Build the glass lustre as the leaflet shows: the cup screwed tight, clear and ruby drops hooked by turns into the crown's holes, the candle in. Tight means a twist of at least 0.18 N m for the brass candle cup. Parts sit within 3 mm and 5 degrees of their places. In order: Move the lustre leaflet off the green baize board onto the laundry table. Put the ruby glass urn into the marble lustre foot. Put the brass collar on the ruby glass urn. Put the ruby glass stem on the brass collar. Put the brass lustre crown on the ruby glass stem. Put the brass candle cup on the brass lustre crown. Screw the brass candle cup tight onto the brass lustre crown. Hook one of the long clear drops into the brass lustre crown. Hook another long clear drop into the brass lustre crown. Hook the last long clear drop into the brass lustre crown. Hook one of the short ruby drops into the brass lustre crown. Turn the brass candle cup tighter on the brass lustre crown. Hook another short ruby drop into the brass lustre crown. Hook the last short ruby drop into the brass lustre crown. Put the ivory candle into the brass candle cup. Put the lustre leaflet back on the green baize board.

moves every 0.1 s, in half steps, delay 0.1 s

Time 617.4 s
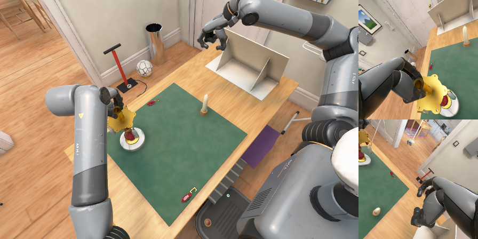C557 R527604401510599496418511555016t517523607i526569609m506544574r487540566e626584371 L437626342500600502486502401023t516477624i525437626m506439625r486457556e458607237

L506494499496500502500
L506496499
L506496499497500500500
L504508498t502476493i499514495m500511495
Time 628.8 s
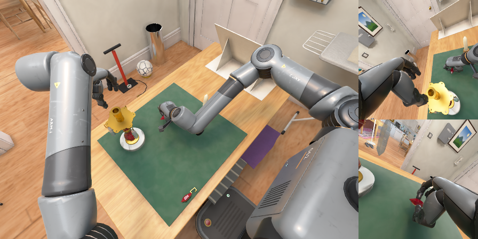C557 R475675363483597515457479588005t517530607i525558609m506544566r487541558e570598372 L437605342500600500486500401057t517490623i527417625m506417624r487460567e458585238

R518528427503504495500
R512518452502502497500
R507510476
R503504492501500498500
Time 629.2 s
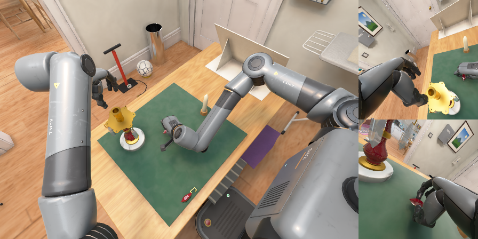C557 R478680349486598517458478588005t517530607i525558609m506544566r487541558e564603368 L436605342500600500486500401057t517490623i527417625m506417624r487460567e458585239

R500500500
hold
hold
R500508500
R500518500
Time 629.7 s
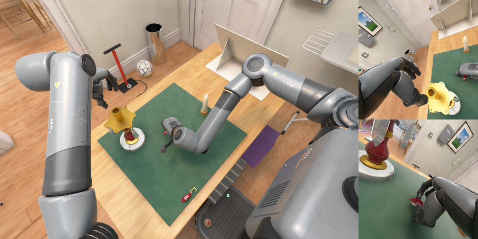C557 R478680349487598518458478588005t517530607i525558609m506544566r487541558e563603367 L437605342500600500486500401057t517490623i527417625m506417624r487460567e458585239

R501524498
R501522498t500502499i500497498m500501499
Rt500501500i500499500m500500499
Rt500499500i500501500m500499500
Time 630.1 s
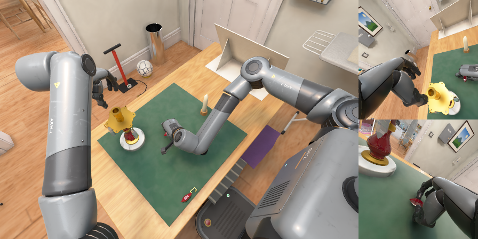C557 R478685349487598518458478588005t517530607i525558609m506544566r487541558e562606366 L437605342500600500486500401057t517490623i527417625m506417624r487460567e458585239

Rt500498500i500501500m500499501
Rt500498500i500502500
Rt500497500i500503500
Rt501495500i501507500m500500501r500500501
